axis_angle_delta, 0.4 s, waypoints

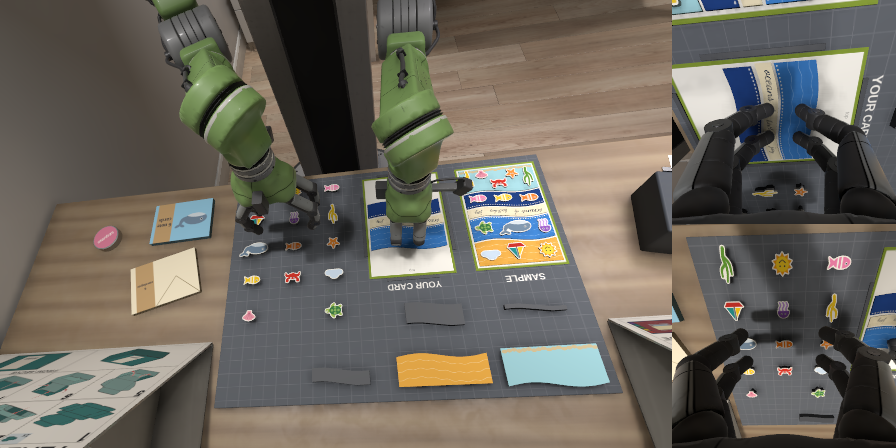R 422 -44 883, 0 0 -100, 0 100 0, 78, tips 18 -47 146, 18 47 147, -18 47 147, -18 -47 147. L 432 165 826, 0 0 -100, 99 -11 0, 23, tips 19 19 147, 18 -19 147, -18 -19 147, -18 19 147. Base. Camera 730 114 1415, -47 -11 -88, 3 99 -15

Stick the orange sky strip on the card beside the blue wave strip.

right position: 0.0 0.0 0.0; gripper: 7.9; thumb: 0.0 -0.1 0.0; index: 0.0 0.0 0.0; middle: 0.0 0.0 0.0; ring: 0.0 0.0 0.0
left position: 4.6 -0.3 2.5; rotation: -0.03 0.03 1.00 1.3; gripper: 4.9; thumb: 0.0 1.3 0.0; index: 0.0 -1.3 0.0; middle: 0.0 -1.3 0.0; ring: 0.0 1.3 0.0
base: 0.0 0.0 0.0
